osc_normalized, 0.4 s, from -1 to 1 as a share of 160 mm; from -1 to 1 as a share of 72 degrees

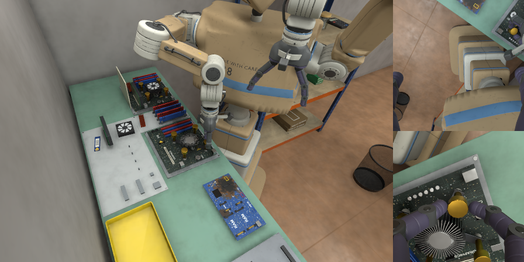R 286 -35 65, -1 0 -100, 86 51 0, 24, tips 0 -21 145, 0 19 146. L 279 154 352, 0 0 -100, 0 -100 0, 126, tips 0 75 146, 0 -74 147. Base. Camera 846 180 719, -64 -30 -71, -45 89 3

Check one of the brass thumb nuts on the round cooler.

[-0.010, -0.015, 0.105, 0.000, 0.001, 0.055, 0.45, 0.000, -0.030, 0.005, 0.000, 0.036, 0.007, 0.000, 0.000, 0.000, 0.000, 0.000, 0.000, -1.00, 0.000, 0.000, 0.000, 0.000, 0.000, 0.000, 0.000, 0.000, 0.000]
